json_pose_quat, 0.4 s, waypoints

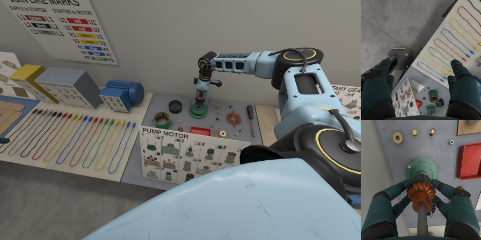R 525 -363 139, -1 0 -100, -76 65 1, 36, tips 20 -25 130, 19 27 131, -19 29 131, -19 -27 131. L 400 382 354, 0 0 -100, 100 0 0, 112, tips 19 66 131, 19 -66 131, -19 -66 131, -19 66 131. Base. Head -26 57. Camera 119 -32 683, 48 -23 -84, -43 -90 0
{"right": {"position": [0.525, -0.363, 0.139], "rotation": [0.004, 0.416, -0.909, -0.004], "gripper": 0.036, "thumb": [0.020, -0.025, 0.130], "index": [0.019, 0.027, 0.131], "middle": [-0.019, 0.029, 0.131], "ring": [-0.019, -0.027, 0.131]}, "left": {"position": [0.400, 0.382, 0.354], "rotation": [0.002, -0.707, -0.707, 0.000], "gripper": 0.112, "thumb": [0.019, 0.066, 0.131], "index": [0.019, -0.066, 0.131], "middle": [-0.019, -0.066, 0.131], "ring": [-0.019, 0.066, 0.131]}, "base": [0.000, 0.000, 0.000], "head": [-0.450, 1.000]}

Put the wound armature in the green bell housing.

{"right": {"position": [0.523, -0.363, 0.125], "rotation": [0.002, 0.416, -0.909, -0.003], "gripper": 0.021, "thumb": [0.019, 0.008, 0.114], "index": [0.020, -0.022, 0.099], "middle": [-0.018, -0.021, 0.099], "ring": [-0.018, 0.022, 0.100]}, "left": {"position": [0.399, 0.383, 0.354], "rotation": [0.001, -0.707, -0.707, 0.001]}, "head": [-0.447, 1.000]}
